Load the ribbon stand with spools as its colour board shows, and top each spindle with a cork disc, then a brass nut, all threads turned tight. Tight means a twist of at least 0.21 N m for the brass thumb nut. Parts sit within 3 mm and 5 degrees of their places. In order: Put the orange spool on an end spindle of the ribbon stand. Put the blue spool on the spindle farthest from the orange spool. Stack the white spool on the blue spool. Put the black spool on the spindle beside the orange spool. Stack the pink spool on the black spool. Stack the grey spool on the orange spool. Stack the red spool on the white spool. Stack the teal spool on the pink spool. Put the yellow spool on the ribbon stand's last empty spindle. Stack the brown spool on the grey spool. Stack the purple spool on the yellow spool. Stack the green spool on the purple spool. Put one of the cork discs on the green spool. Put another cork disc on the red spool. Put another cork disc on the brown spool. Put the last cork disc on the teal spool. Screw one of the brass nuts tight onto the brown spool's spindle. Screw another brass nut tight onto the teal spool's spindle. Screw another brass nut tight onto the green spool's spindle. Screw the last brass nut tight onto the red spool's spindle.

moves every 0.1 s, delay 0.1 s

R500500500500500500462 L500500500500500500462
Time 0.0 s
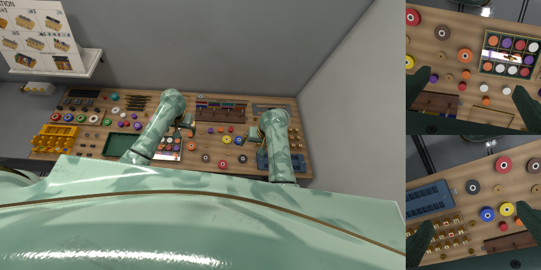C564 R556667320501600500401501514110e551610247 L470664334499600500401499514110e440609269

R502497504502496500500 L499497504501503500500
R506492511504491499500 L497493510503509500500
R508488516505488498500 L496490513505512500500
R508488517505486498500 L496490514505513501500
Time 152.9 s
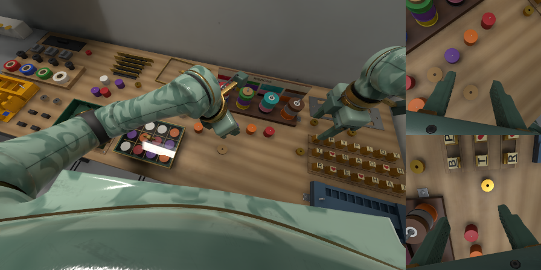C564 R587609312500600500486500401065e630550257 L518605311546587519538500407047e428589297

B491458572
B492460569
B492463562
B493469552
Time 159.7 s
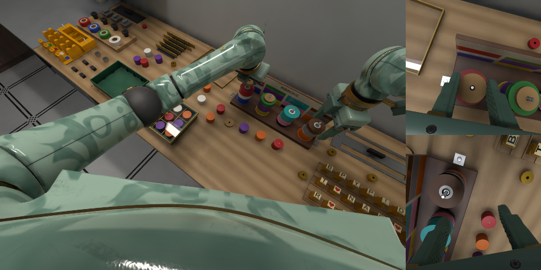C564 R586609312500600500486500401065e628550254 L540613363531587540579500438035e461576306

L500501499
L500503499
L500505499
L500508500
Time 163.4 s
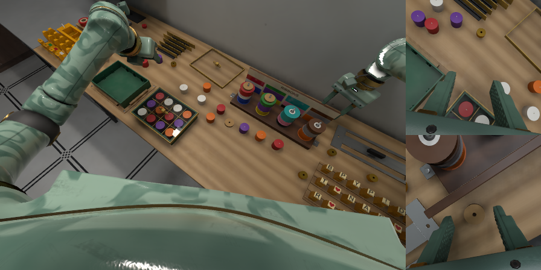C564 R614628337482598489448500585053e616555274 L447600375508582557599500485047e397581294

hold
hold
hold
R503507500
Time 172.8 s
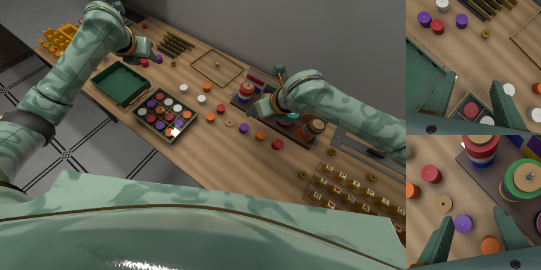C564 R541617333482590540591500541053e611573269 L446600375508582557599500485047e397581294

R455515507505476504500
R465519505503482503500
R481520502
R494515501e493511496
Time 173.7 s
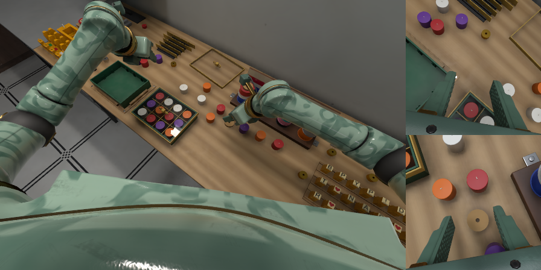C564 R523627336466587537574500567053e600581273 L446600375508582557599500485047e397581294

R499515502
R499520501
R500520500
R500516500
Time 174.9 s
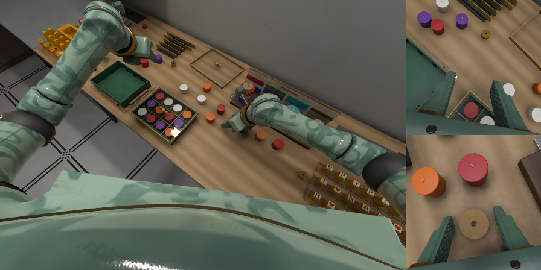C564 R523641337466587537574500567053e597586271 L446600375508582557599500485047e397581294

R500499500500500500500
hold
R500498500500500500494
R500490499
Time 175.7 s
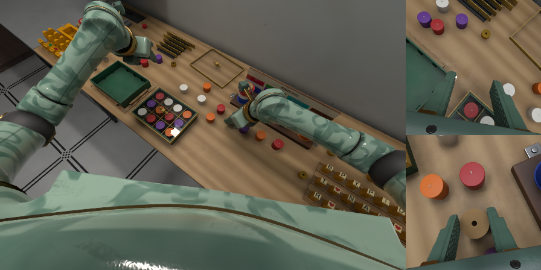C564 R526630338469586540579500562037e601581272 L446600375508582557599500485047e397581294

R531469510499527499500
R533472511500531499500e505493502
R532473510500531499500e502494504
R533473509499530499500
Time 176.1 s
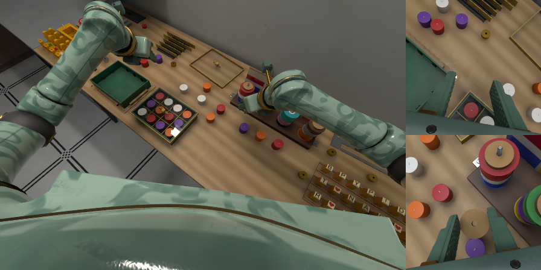C564 R538618341484586548595500531037e604578272 L446600375508582557599500485047e397581294

R533473510500529499500
R527478508500522500500
R520483505500514500500
R511491503
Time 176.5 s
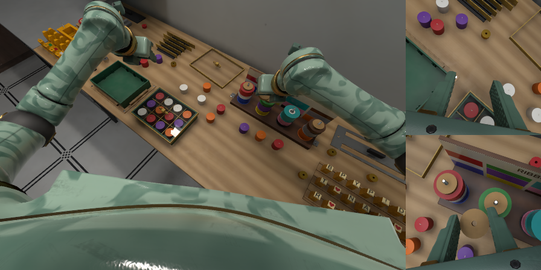C564 R552606345505587550599501489037e606572275 L446600375508582557599500485047e397581294

R503497501500502500500
hold
hold
hold
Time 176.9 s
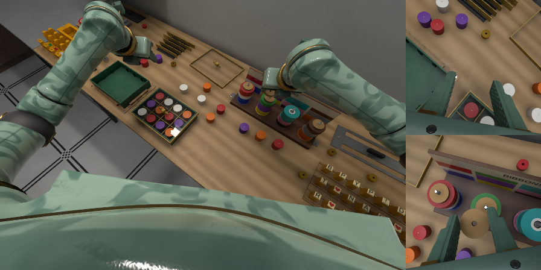C564 R554605346507587550599500485037e606572275 L446600375508582557599500485047e397581294

hold
hold
R500500499
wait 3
B501502497
B502508487
B505516472
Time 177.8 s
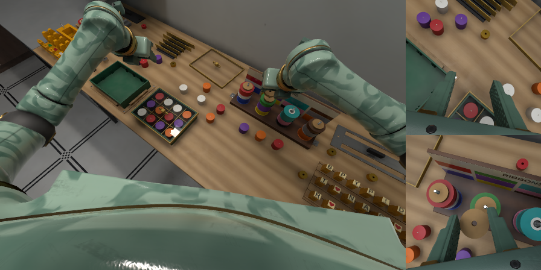C564 R554605346507587550599501485037e605572275 L446600375508582557599500485047e397581294

B508524458
B510530446
B512535437
B514539431
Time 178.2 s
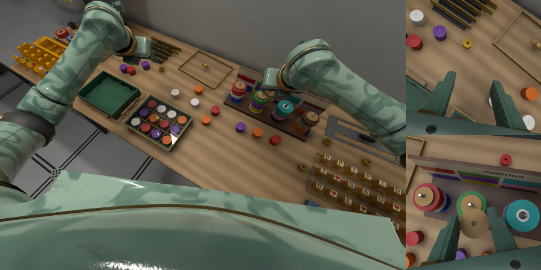C564 R554605346507587550599501485037e606572275 L446600375508582557599500485047e397581294

B515541429
B514540429
B514538431
B512535438
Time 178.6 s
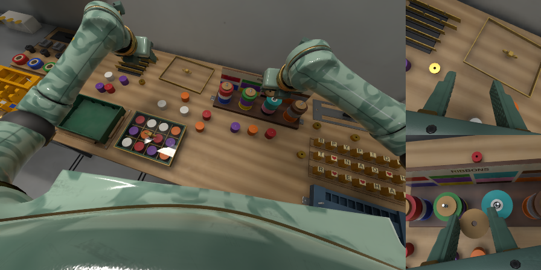C564 R554605346507587550599500485037e606572275 L446600375508582557599500485047e397581294

B510530448
B508523459
B505515473
B502507487
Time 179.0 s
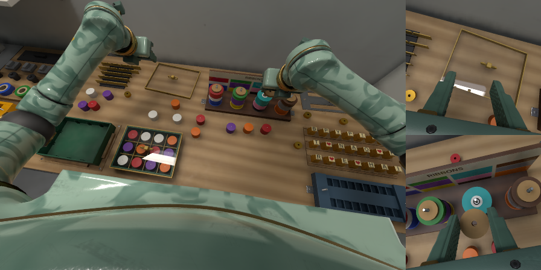C564 R554605346507587549599500485037e606572275 L446600375508582557599500485047e397581294

hold
hold
hold
hold
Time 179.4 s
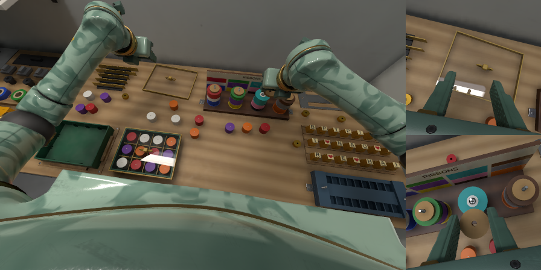C564 R554605346507587550599501485037e606572275 L446600375508582557599500485047e397581294

R499503500
R499506500
R499508501
R499507501
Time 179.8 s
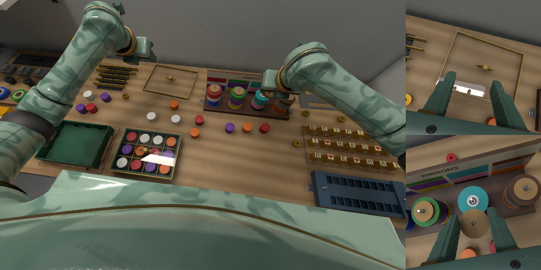C564 R553607346507587549599501485037e605573275 L446600375508582557599500485047e397581294

R499504500
hold
hold
hold
R502503510
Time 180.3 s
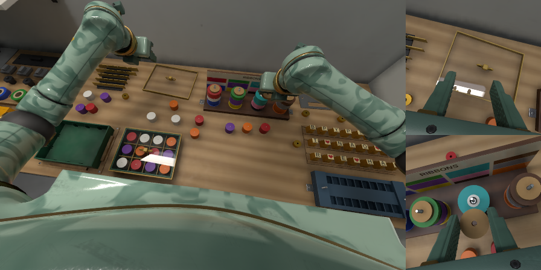C564 R553608346507587550599500485037e605574275 L446600375508582557599500485047e397581294

R504507520
R504507522
R502505518
R501502509
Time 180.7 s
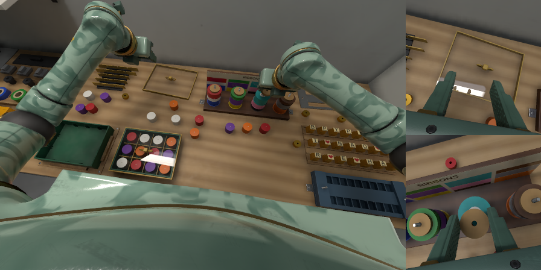C564 R554611353507587549599500485037e603574277 L446600375508582557599500485047e397581294

R500500502
hold
hold
R500501500
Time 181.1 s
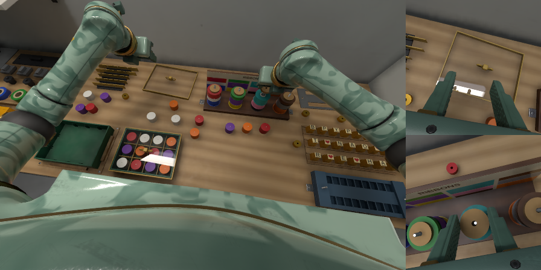C564 R555611355507587550599500485037e602574278 L446600375508582557599500485047e397581294

R500503500
R500506499
R500508499
R500510499
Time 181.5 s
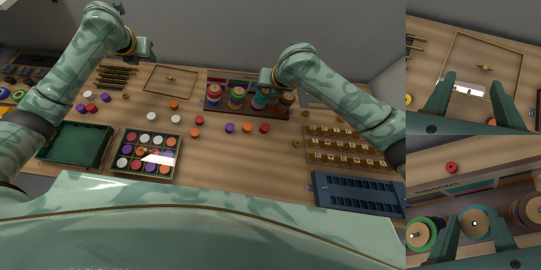C564 R555614355507587549599500485037e602575277 L446600375508582557599500485047e397581294

R500512500
R500510500
R500506499
R500503499
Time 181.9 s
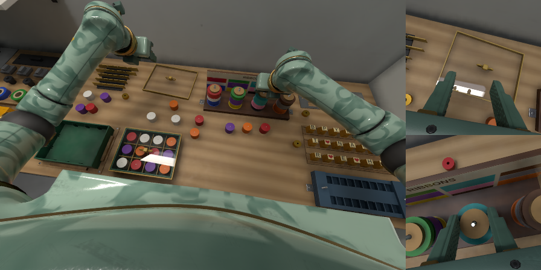C564 R555618355507587549599500485037e601577276 L446600375508582557599500485047e397581294

hold
hold
R500500500500500500510
hold
hold
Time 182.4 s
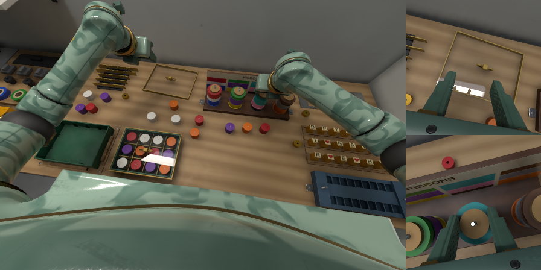C564 R555618355507587550599500485047e601577276 L446600375508582557599500485047e397581294

hold
R500495500
R500487500
R504476499
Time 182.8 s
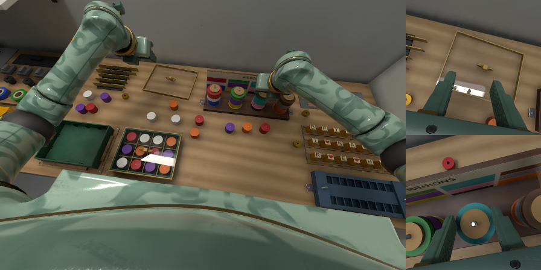C564 R555616355507587550599500485047e601576277 L446600375508582557599500485047e397581294

R510466498499500500500
R521471496495501500500
R536489493490503501500
R546503491486505502500
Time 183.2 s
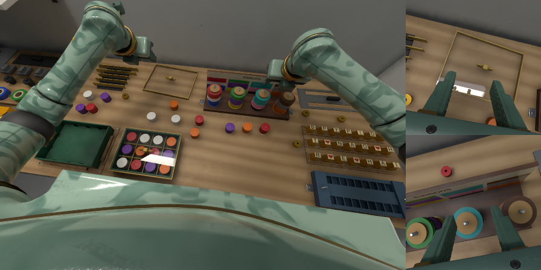C564 R564606354507590543599500483047e607569277 L446600375508582557599500485047e397581294

R549509490483506503500
R549510490482506504500
R548510489482506504500
R547512489483506504500
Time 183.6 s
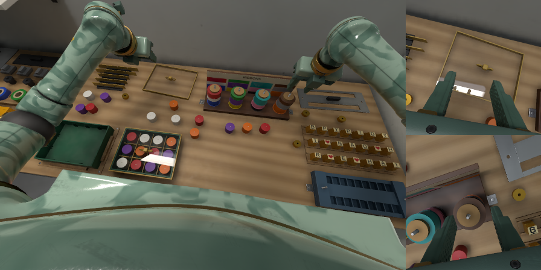C564 R585610349505598518597500474047e612564274 L446600375508582557599500485047e397581294

R546516490485505504500
R539523492489504503500
R528532495494502502500
R516535497
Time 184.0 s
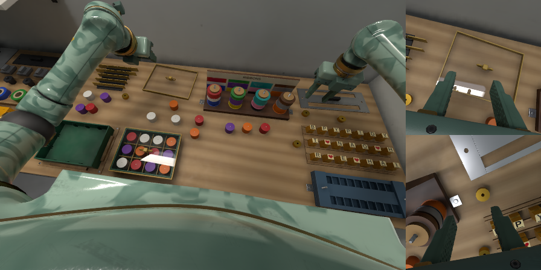C564 R601618346500600501595501469047e613563274 L446600375508582557599500485047e397581294

R506529498
R500518499
hold
hold
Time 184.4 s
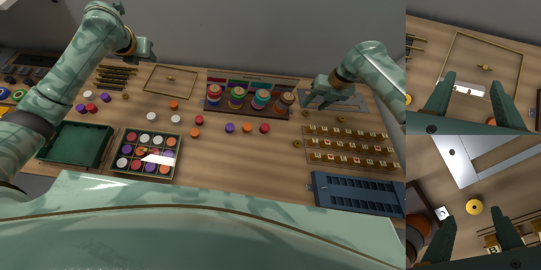C564 R604629345500600500595500469047e610568274 L446600375508582557599500485047e397581294

hold
hold
R501507499500500500489
R501516498
R500520498
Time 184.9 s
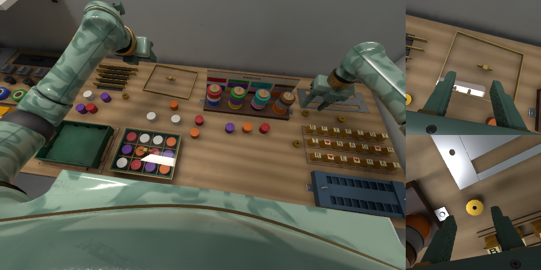C564 R604631345500600500595500469036e610569273 L446600375508582557599500485047e397581294

R500520499
R500514499
R500507500
R500506500
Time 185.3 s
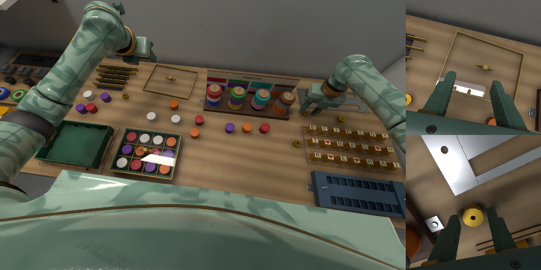C564 R604638345500600500595500469036e608571273 L446600375508582557599500485047e397581294

R499508499
R500505499
hold
hold
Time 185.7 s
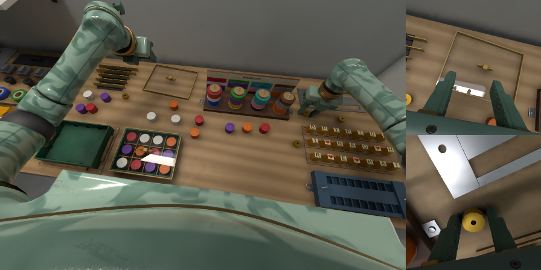C564 R604641345500600500595500469036e607573274 L446600375508582557599500485047e397581294

hold
hold
R500500500500501500485
hold
hold
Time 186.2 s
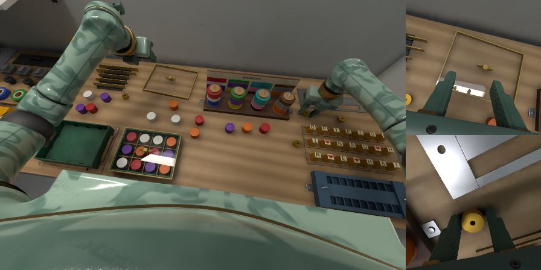C564 R604641345500600500595500468027e607573274 L446600375508582557599500485047e397581294

hold
R500498500500499500492
R500490500
R499479500
R496466500500499500500
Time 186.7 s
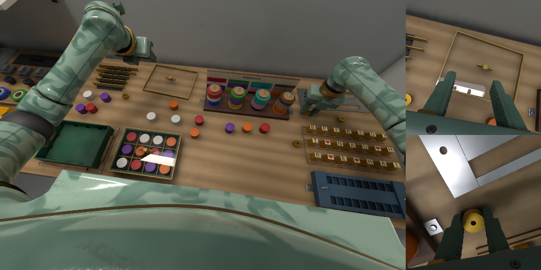C564 R604637345500600500595500469027e608571273 L446600375508582557599500485047e397581294

R492456501500496500500
R486460502500486500500
R481469504499475500500
R479476504499470500500
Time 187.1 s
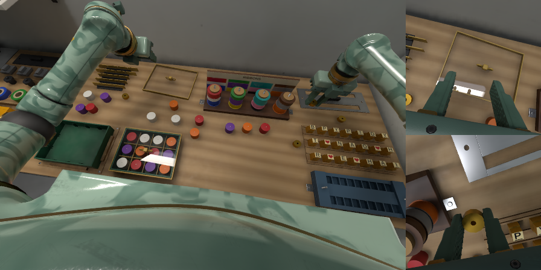C564 R598621346500600500599500489027e611566275 L446600375508582557599500485047e397581294

R480481504500469500500
R481483503500469500500
R481483503500470501500
R482483503500470501500
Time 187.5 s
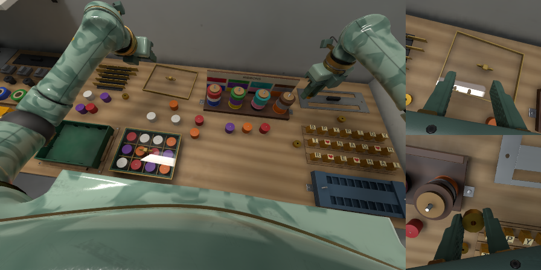C564 R591614348500600500595500530027e609564277 L446600375508582557599500485047e397581294

R481483504500470500500
R480482504500470500500
R480481504500472500500
R481483503500478501500
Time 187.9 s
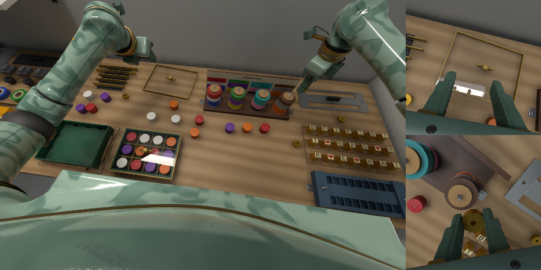C564 R582606349500600500572500569027e606562281 L446600375508582557599500485047e397581294

R485486502500486501500
R492492501500493500500
hold
hold
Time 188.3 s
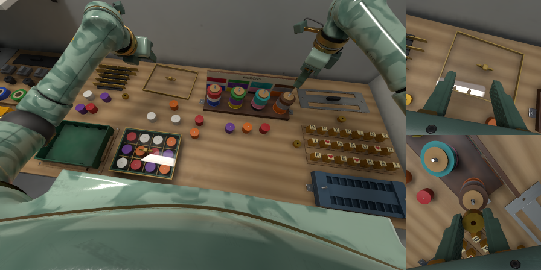C564 R577602350500600500558500581027e604560285 L446600375508582557599500485047e397581294

hold
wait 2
R499510499
R499519499
R499520499500501500500
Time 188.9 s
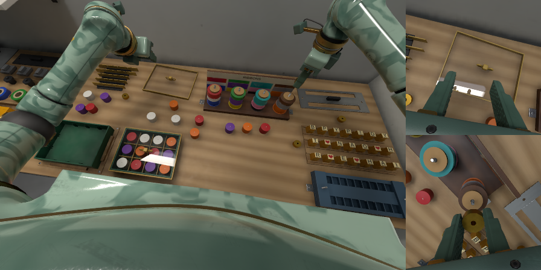C564 R577605350500600499558500581027e603563284 L446600375508582557599500485047e397581294

R499516499
R500513499
R500511499
R500510499
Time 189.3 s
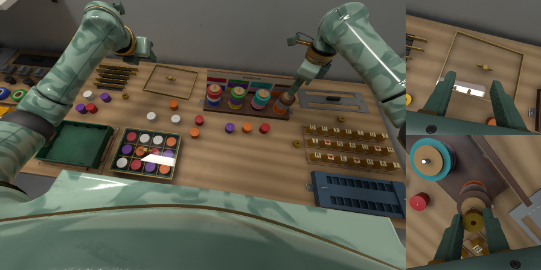C564 R577612350500600499559500581027e602566283 L446600375508582557599500485047e397581294

R500511499
R500509500501500500500
R500506500501504500500
R500502499500525500500
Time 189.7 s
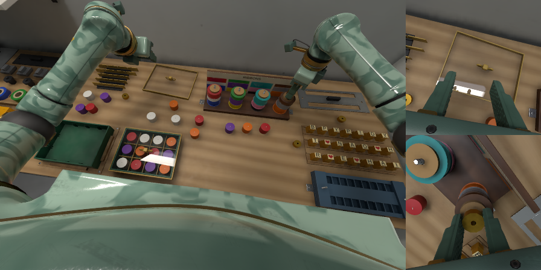C564 R577616350500600500559500581027e601568282 L446600375508582557599500485047e397581294

R500501500500547500500
R500501500500557500500
R500501500499560500500
R500501500499560500500
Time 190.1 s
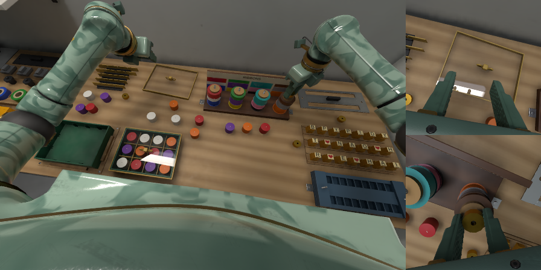C564 R577616350500600501594500535027e602567283 L446600375508582557599500485047e397581294

R500501500499560500500
R500501499500560500500
R501501499499560499500
R501501499499560499500
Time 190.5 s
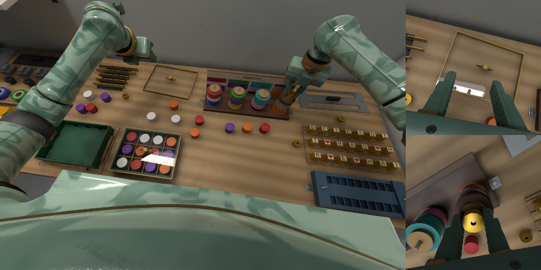C564 R577616350500600501586501449026e604564283 L446600375508582557599500485047e397581294

R500501499499560500500
R500501499499560500500
R500501499499560500500
R500501499499559499500
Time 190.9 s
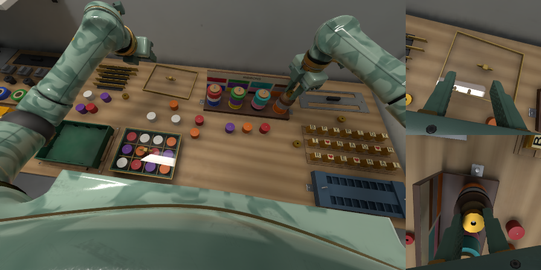C564 R577616350500600501501501400026e605561283 L446600375508582557599500485047e397581294

R500501499499559499500e500498501
R500501499499559500500
R500501499499560500500
R500501498499560500500
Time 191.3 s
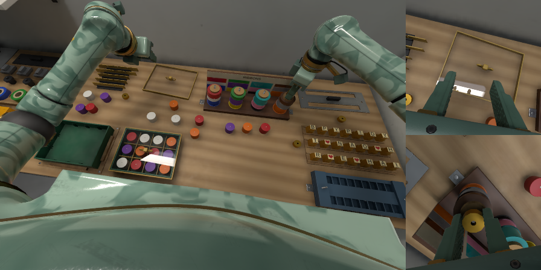C564 R577616350500600500423501436026e605560284 L446600375508582557599500485047e397581294

R500501498499560500500
R499501499499559500500
R499501499499559500500
R499501499500559500500
